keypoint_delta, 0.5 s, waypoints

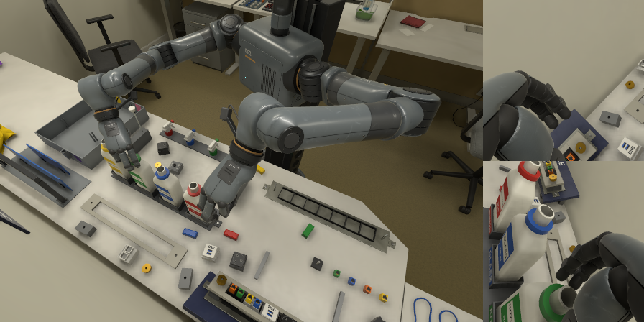R -354 601 475, -2 100 2, 39 2 -92, 53, tips 17 12 124, 27 81 125, 6 82 125, -13 40 65. L -44 481 251, 1 100 0, 65 -1 76, 54, tips 17 -11 124, 27 -82 125, 6 -82 125, -13 -40 67. Base. Camera 794, 0 79 61, 100 0 0

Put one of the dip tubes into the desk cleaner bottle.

R500483501498499504502500495t500500500i500500500m500500500r500500502 L500500500503500503497500497t500499500i500500500m500500500r500500500 B500500500
